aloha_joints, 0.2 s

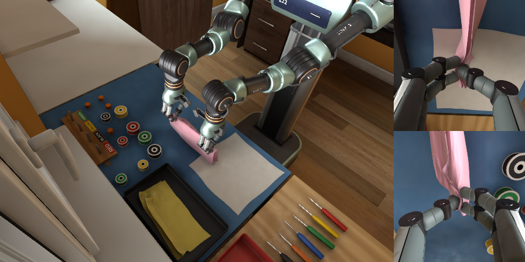R joints 48 -15 49 -10 -98 10, 635 -99 109, 0 0 -100, 100 0 0, 0, tips 0 -8 143, 12 8 145, -12 8 145. L joints 49 -15 47 -10 -97 10, 636 90 108, 0 0 -100, -100 0 0, 0, tips 0 6 143, 12 -6 145, -12 -7 145. Torso joints 705. Base. Camera 1061 422 837, -46 -44 -77, -73 68 5
[0.853, -0.269, 0.828, -0.178, -1.695, 0.179, 0.00, 0.000, 0.006, 0.143, 0.012, -0.006, 0.145, -0.012, -0.007, 0.145, 0.842, -0.256, 0.853, -0.170, -1.707, 0.166, 0.00, 0.000, -0.008, 0.143, 0.012, 0.008, 0.145, -0.012, 0.008, 0.145, 0.705, 0.000, 0.000, 0.000]

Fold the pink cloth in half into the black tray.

[0.851, -0.269, 0.830, -0.179, -1.697, 0.178, 0.00, 0.000, -0.018, 0.128, 0.012, 0.014, 0.134, -0.012, 0.012, 0.135, 0.841, -0.255, 0.855, -0.171, -1.708, 0.166, 0.00, 0.000, 0.016, 0.128, 0.012, -0.012, 0.135, -0.012, -0.011, 0.135, 0.705, 0.023, 0.053, -0.001]
